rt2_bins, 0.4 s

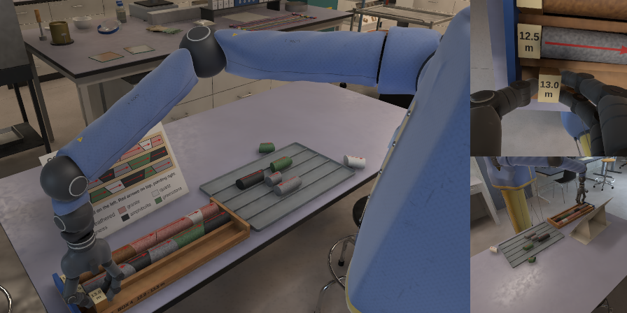R 727 229 62, 2 -3 -100, -34 -94 2, 23, tips 0 -23 176, 15 23 178, -15 23 178. Base. Camera 102 650 857, 42 -75 -51, -87 -49 0

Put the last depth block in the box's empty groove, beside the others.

0 128 127 124 128 128 128 240 128 128 128 128 128 128 128 128 128 128 128 128
